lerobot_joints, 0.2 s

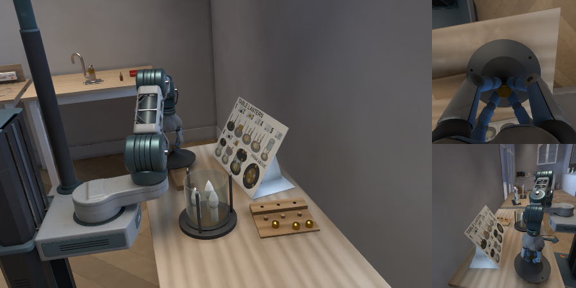R joints -9 -71 46 73 0 61 38, 303 502 89, 0 0 -100, 74 68 0, 23, tips 0 -20 157, 21 0 158, 0 22 157, -21 0 157. Torso joints 591. Base. Camera 307 -974 785, 12 90 -43, 99 -15 -5
{"j1.pos": -9.2, "j2.pos": -71.2, "j3.pos": 46.1, "j4.pos": 73.0, "j5.pos": -0.4, "j6.pos": 61.0, "j7.pos": 38.1, "grip.pos": 15, "thumb_x.pos": 0.0, "thumb_y.pos": -20.4, "thumb_z.pos": 157.4, "index_x.pos": 21.2, "index_y.pos": 0.0, "index_z.pos": 157.7, "middle_x.pos": 0.0, "middle_y.pos": 22.0, "middle_z.pos": 157.5, "ring_x.pos": -21.4, "ring_y.pos": 0.0, "ring_z.pos": 156.6, "t1.pos": 591.2, "forward.pos": 0.0, "left.pos": 0.0, "turn_left.pos": 0.0}

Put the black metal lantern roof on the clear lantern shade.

{"j1.pos": -9.7, "j2.pos": -70.6, "j3.pos": 42.4, "j4.pos": 72.6, "j5.pos": -0.4, "j6.pos": 64.9, "j7.pos": 38.0, "grip.pos": 5, "thumb_x.pos": 0.0, "thumb_y.pos": -2.4, "thumb_z.pos": 148.4, "index_x.pos": -5.8, "index_y.pos": 0.0, "index_z.pos": 142.7, "middle_x.pos": 0.0, "middle_y.pos": -5.0, "middle_z.pos": 142.5, "ring_x.pos": 2.6, "ring_y.pos": 0.0, "ring_z.pos": 143.6, "t1.pos": 591.5, "forward.pos": 0.0, "left.pos": 0.0, "turn_left.pos": 0.0}
